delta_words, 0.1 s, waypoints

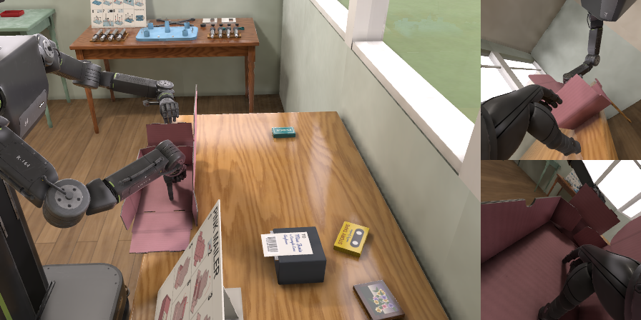R -218 775 1078, 0 100 1, -7 -1 100, 58, tips 13 -9 102, 13 86 104, 5 37 62, -9 34 55, -18 33 50. L -269 705 1373, 19 68 -70, -17 73 66, 69, tips 13 2 104, 18 -80 105, 4 -81 105, -10 -80 102, -23 -81 89. Base. Camera 1567, 0 53 85, 100 1 0

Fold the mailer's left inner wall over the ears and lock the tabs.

R down 9 near 2 tipaway 0 close 15t494504500i502490502m500500500r500500500l500500500 L right 2 down 5 near 11 tipaway 1 close 7t500495501i500504500m500503500r500503500l500503501 B500500500
